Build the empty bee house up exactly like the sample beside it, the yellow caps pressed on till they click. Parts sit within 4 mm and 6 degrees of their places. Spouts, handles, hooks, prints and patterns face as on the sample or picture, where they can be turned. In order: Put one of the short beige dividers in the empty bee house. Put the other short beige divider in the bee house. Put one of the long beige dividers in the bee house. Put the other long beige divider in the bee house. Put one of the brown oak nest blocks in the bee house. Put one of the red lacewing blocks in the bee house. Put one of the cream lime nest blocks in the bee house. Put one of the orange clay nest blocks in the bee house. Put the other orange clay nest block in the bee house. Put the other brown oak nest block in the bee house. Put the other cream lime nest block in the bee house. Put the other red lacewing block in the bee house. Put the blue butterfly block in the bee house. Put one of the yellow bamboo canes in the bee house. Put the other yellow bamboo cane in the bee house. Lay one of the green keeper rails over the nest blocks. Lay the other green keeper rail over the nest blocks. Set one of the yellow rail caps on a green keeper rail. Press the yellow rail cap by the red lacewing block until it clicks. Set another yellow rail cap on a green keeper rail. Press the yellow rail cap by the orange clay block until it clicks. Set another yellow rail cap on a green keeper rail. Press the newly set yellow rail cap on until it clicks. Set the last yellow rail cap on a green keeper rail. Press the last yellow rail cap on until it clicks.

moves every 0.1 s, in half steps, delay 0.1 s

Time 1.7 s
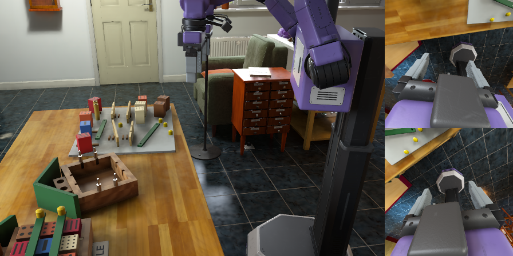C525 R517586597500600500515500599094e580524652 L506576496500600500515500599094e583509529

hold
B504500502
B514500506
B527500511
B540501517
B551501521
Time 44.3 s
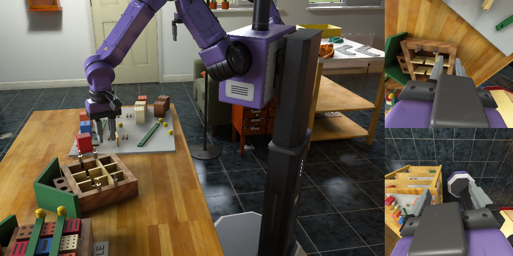C525 R495586690500600500593500536094e579527685 L438625497500600499589500545028e492513530

L485500637502516499500e516500570
L486502639502514499500
L485502635502514499500
L486504631502512499500
L488508616502510499500
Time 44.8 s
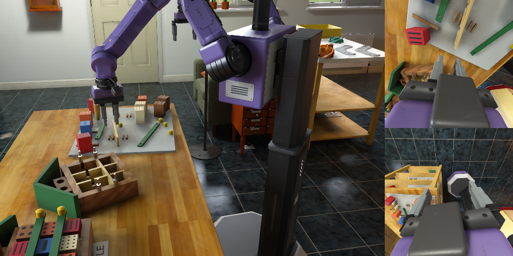C525 R495586690500600500593500536094e579527685 L435625526500600499594500535028e495514545

L490514596
L492516573502504499500
L494518545
L496516524501502502500
L498510509
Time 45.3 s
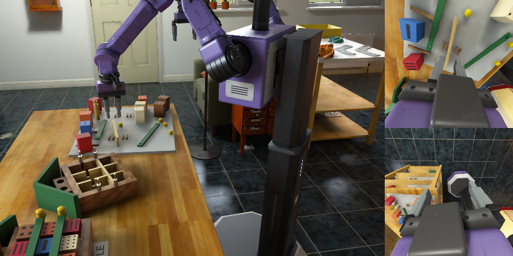C525 R495586690500600500593500536094e579527685 L433628543501600500595499531028e494516551

hold
hold
hold
hold
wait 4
L500510500
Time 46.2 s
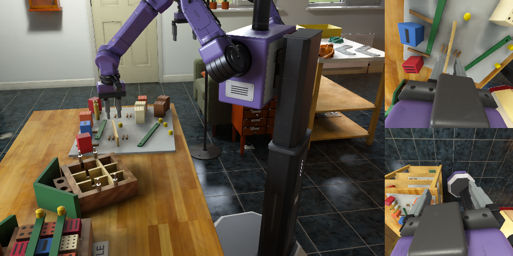C525 R495586690500600500593500536094e579527685 L433629544500600500595500531028e494517551

L501524502499500498500e485512506
L501546502e473522508
L501562502e462530507
L500566500502502499500e461530501
L500558500
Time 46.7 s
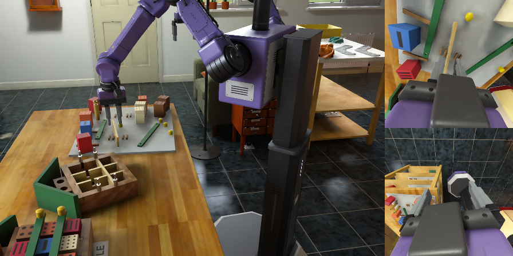C525 R495586690500600500593500536094e579527685 L433638544501600500595499531028e488521552

L500544500
L500532500
L500518500
hold
hold
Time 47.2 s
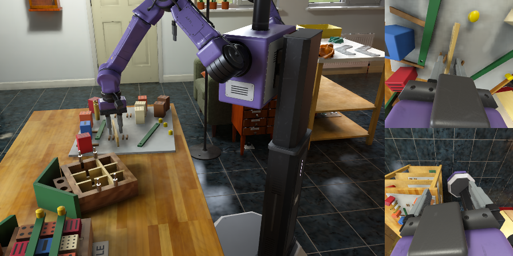C525 R495586690500600500593500536094e579527685 L433645544501600500595499530028e484524552

L500500500500500500478
hold
hold
hold
hold
L500498500500498500497
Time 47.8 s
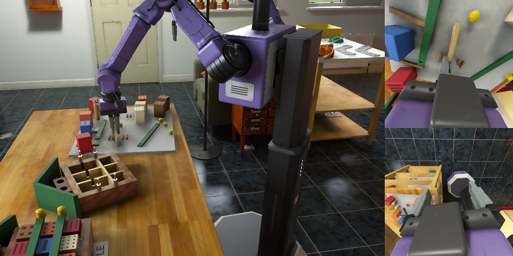C525 R495586690500600500593500536094e579527685 L433645544501600500595499530007e484524552

hold
hold
L502500499
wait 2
L500490500
L500474500
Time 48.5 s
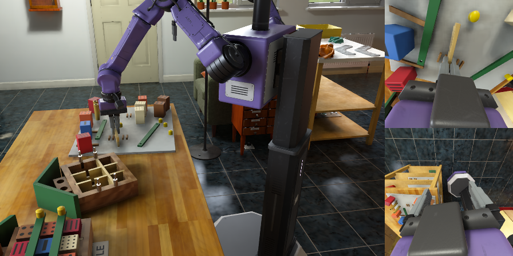C525 R495586690500600500593500536094e579527685 L433645544501600500595499531006e485524552

L499448498
L500426494
L499406475
L500400448500496500500e550456479
L499414415500492500500
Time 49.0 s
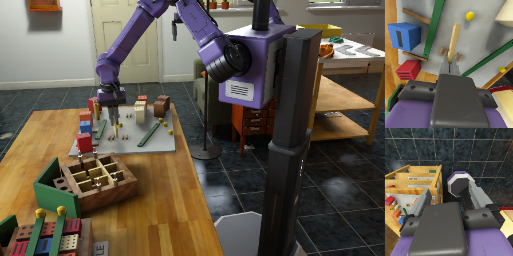C525 R495586690500600500593500536094e579527685 L433632542500600500595500531006e493516549

L498434390500490500500
L497458374499490498500
L497474368499488498500
L498488363498486501500
L498494363498486501500e477504442
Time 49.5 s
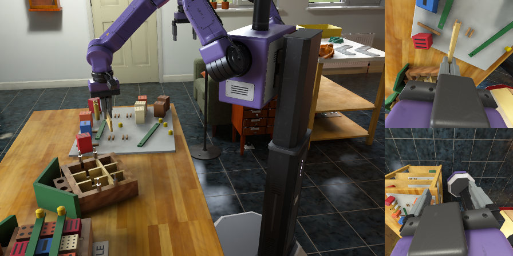C525 R495586690500600500593500536094e579527685 L432620518501600501592499538006e494512537

L498498363498486501500e475510441
L498500363498486501500e472514437
L498500363498488501500e472516431
L498500363498488501500e473520429
L497502368498490501500e476524430
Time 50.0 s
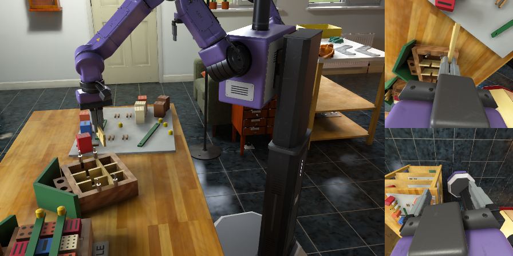C525 R495586690500600500593500536094e579527685 L432619489500600500588500547006e489515523

L498506376498490501500e476528432
L497510395498492501500e478528440
L499514415498494501500e481526449
L499518444e484520465
L499516467
